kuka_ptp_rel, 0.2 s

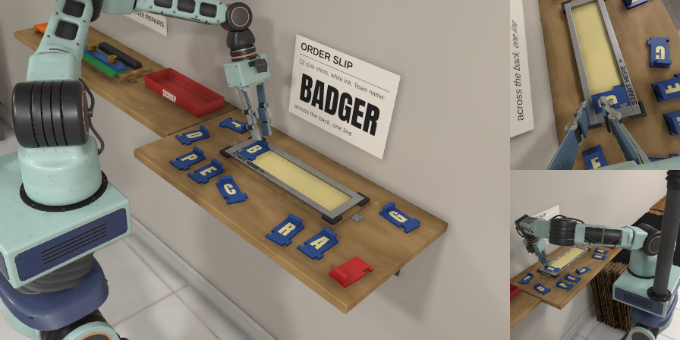R joints -58 74 -75 88 -129 -66 70, 569 53 56, 2 -38 -92, -100 -3 -1, 24. Torso joints 426. Base. Camera -285 -796 752, 58 59 -56, 73 -68 6

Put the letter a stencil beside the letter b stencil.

PTP_REL {A1 0.79, A2 -2.69, A3 -0.78, A4 4.36, A5 -0.33, A6 1.61, A7 -4.83}
